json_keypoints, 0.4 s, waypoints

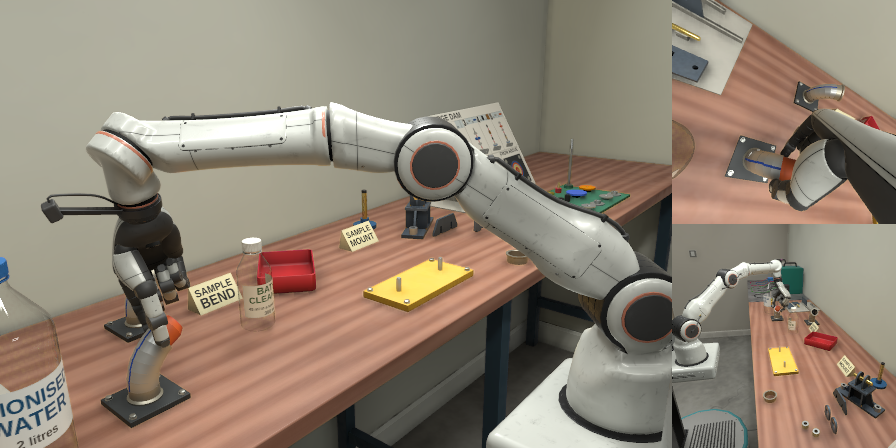R 610 437 100, -41 4 -91, 85 -33 -40, 26, tips 19 34 176, 21 99 178, 9 64 89, -15 61 79, -31 60 72. Base. Camera -172 865 525, 65 -70 -29, -74 -67 -4
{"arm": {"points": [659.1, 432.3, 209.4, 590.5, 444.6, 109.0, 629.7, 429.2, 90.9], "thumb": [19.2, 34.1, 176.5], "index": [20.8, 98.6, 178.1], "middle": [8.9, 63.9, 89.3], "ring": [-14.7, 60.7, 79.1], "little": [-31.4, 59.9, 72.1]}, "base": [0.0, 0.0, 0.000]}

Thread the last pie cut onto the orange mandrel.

{"arm": {"points": [659.2, 432.3, 209.3, 587.3, 445.9, 110.5, 633.1, 427.9, 89.2], "thumb": [19.0, 27.8, 176.4], "index": [20.8, 105.0, 178.0], "middle": [8.9, 63.0, 91.3], "ring": [-14.7, 59.7, 81.1], "little": [-31.4, 58.9, 74.2]}, "base": [0.0, -0.2, 0.000]}
